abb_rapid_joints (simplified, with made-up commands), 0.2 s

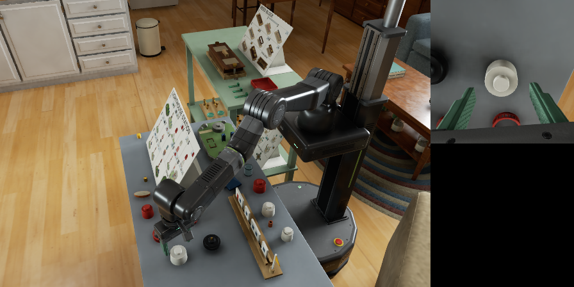R joints -32 82 22 0 76 -78, 739 346 817, 0 0 -100, 94 34 0, 69. Torso joints 484. Base. Camera 815 984 1739, -24 -74 -63, -95 31 -1
MoveAbsJ [-32.0,81.8,21.9,-0.2,76.2,-77.8], v10, fine, tool0;
g_MoveTo 69.0;
Set_torso [484.3];
Set_base [0.0,0.0,0.0];

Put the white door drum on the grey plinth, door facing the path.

MoveAbsJ [-32.0,82.6,21.9,-0.3,75.4,-76.3], v60, fine, tool0;
Set_base [0.1,0.0,0.0];
